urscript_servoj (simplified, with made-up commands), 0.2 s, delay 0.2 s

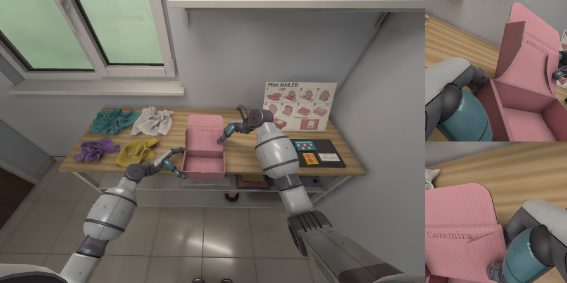R joints 37 13 -16 90 47 -84 49, 692 -27 875, -34 72 -60, 85 -3 -52, 1, tips 22 45 152, 29 67 154, 6 65 153. L joints 10 25 -7 96 83 -45 5, 592 150 798, 0 -89 -47, -100 0 0, 119, tips 22 21 147, 29 -136 150, 6 -130 154. Torso joints 540. Base. Head 1 50. Camera 141 1 1514, 64 1 -77, 2 -100 0
right: servoj([0.6505, 0.2306, -0.2872, 1.5771, 0.8227, -1.4710, 0.8577])
right: rq_move(253)
right: set_thumb([0.022, 0.045, 0.152])
right: set_index([0.029, 0.067, 0.154])
right: set_middle([0.006, 0.065, 0.153])
left: servoj([0.1754, 0.4431, -0.1269, 1.6839, 1.4558, -0.7818, 0.0944])
left: rq_move(0)
left: set_thumb([0.022, 0.021, 0.147])
left: set_index([0.029, -0.136, 0.150])
left: set_middle([0.006, -0.130, 0.154])
set_torso([0.540])
set_base([0.000, 0.000, 0.0000])
set_head([0.0189, 0.8719])

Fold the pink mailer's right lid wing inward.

right: servoj([0.7083, 0.2115, -0.2977, 1.4707, 0.8477, -1.5441, 0.8888])
right: rq_move(255)
right: set_thumb([0.022, 0.056, 0.148])
right: set_index([0.029, 0.057, 0.150])
right: set_middle([0.007, 0.064, 0.152])
left: servoj([0.1848, 0.4457, -0.1334, 1.6799, 1.4601, -0.7946, 0.0907])
left: rq_move(1)
left: set_thumb([0.020, 0.013, 0.149])
left: set_index([0.030, -0.121, 0.155])
left: set_middle([0.005, -0.124, 0.155])
set_base([0.000, 0.000, -0.0002])
